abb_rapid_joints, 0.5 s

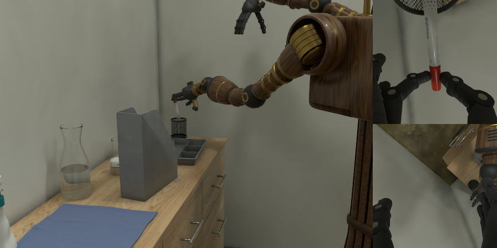R joints 111 -21 6 8 -115 -66, 666 20 539, 0 0 -100, 0 100 0, 126, tips 0 -75 145, 23 74 147, 0 74 147, -23 74 147. L joints 48 0 48 -30 -34 -69, 905 307 200, 88 28 -39, -23 96 18, 11, tips 0 16 145, 23 -77 145, 0 -12 146, -23 -77 145. Torso joints 771. Camera -970 1295 580, 85 -47 -24, -49 -87 -1
T_ROB_R: MoveAbsJ [111.2,-21.5,5.8,8.5,-115.5,-66.2], vmax, fine, tool0;
T_ROB_R: g_MoveTo 126.1;
T_ROB_R: Set_thumb [0.0,-75.3,145.1];
T_ROB_R: Set_index [23.0,73.6,146.7];
T_ROB_R: Set_middle [0.0,73.6,146.7];
T_ROB_R: Set_ring [-23.0,73.6,146.7];
T_ROB_L: MoveAbsJ [48.0,0.4,47.9,-29.7,-33.8,-68.9], vmax, fine, tool0;
T_ROB_L: g_MoveTo 10.6;
T_ROB_L: Set_thumb [0.0,15.9,144.5];
T_ROB_L: Set_index [23.0,-77.4,145.3];
T_ROB_L: Set_middle [0.0,-12.4,146.0];
T_ROB_L: Set_ring [-23.0,-76.9,145.2];
Set_torso [771.1];

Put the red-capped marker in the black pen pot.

T_ROB_R: MoveAbsJ [111.5,-21.5,5.3,8.5,-115.2,-66.2], vmax, fine, tool0;
T_ROB_L: MoveAbsJ [46.7,0.2,38.8,-40.9,-25.2,-56.2], vmax, fine, tool0;
T_ROB_L: g_MoveTo 0.0;
T_ROB_L: Set_thumb [0.0,9.2,142.1];
T_ROB_L: Set_index [23.0,-76.8,145.2];
T_ROB_L: Set_middle [0.0,-1.8,141.5];
T_ROB_L: Set_ring [-23.0,-77.0,145.2];
